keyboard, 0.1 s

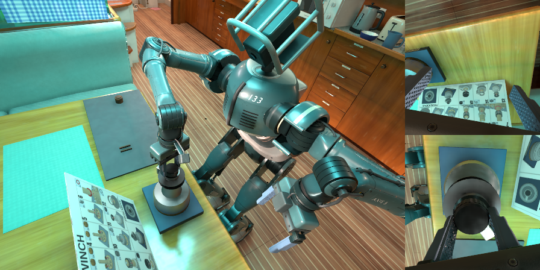R -53 566 442, -1 100 0, -72 -1 -70, 44. L 209 518 250, -34 94 -2, 6 1 -100, 110. Base. Camera 772, 6 68 73, 100 -9 0

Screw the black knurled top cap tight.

R> d1 e12 x10
